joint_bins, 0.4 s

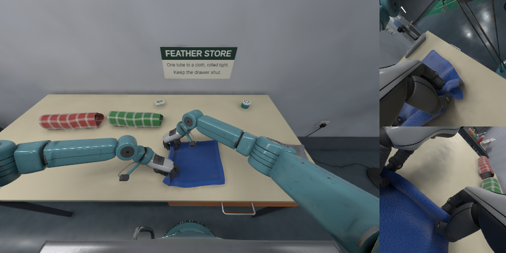R joints 61 2 -71 61 72 -58 -39, 483 83 815, 0 -5 -100, 5 100 -5, 4, tips 16 41 121, 21 60 124, 4 60 124. L joints 69 48 -99 111 88 -35 -41, 349 95 818, 0 -7 -100, 5 100 -7, 3, tips 17 -42 121, 21 -61 124, 4 -61 124. Torso joints 319. Base. Head 0 49. Camera 141 0 1372, 66 0 -75, 0 -100 0

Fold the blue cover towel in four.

127 131 128 131 128 128 128 0 128 129 128 128 126 128 128 126 128 128 126 128 128 125 128 132 2 128 127 127 127 129 128 129 129 128 128 128 128 128 128 128
